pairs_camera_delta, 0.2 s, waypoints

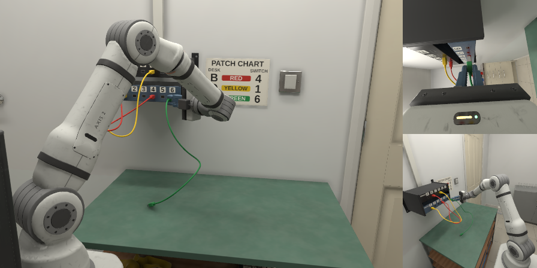R -105 -119 1191, -75 -17 64, -1 97 25, 12. Base. Camera 1380, 1 -97 -25

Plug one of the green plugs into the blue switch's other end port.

position x=+0 y=-3 z=+7 rotation rx=+0.0 ry=+0.2 rz=+0.5 grip=-12
